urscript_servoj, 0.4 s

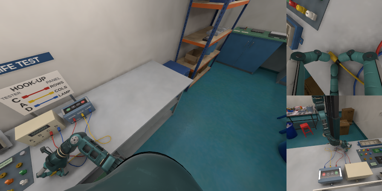R joints -70 19 89 70 -77 113, 66 498 10, -45 36 -82, 64 -51 -58, 22, tips 0 -20 136, 17 10 136, -17 10 137. Torso joints 588. Base. Camera 108 15 682, 66 12 -74, 18 -98 0
servoj([-1.2285, 0.3249, 1.5611, 1.2139, -1.3480, 1.9705])
rq_move(216)
set_thumb([0.000, -0.020, 0.136])
set_index([0.017, 0.010, 0.136])
set_middle([-0.017, 0.010, 0.137])
set_torso([0.588])
set_base([0.000, 0.000, 0.0000])

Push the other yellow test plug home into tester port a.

servoj([-1.2303, 0.3238, 1.5475, 1.2151, -1.3407, 1.9582])
rq_move(241)
set_thumb([0.000, -0.012, 0.136])
set_index([0.011, 0.006, 0.136])
set_middle([-0.009, 0.005, 0.137])
set_base([0.000, 0.000, -0.0002])
